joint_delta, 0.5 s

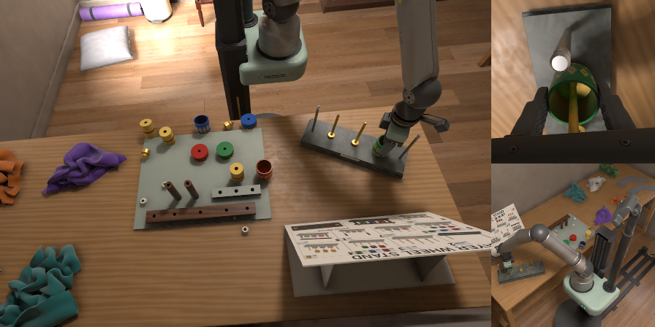R joints 46 37 -14 105 13 39 -41, 315 -429 84, 0 -1 -100, -46 -89 1, 51. Torso joints 510. Base. Camera -83 -857 833, -3 47 -88, 100 -6 -6

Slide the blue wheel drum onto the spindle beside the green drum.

R499494498501498505501512 B500500500
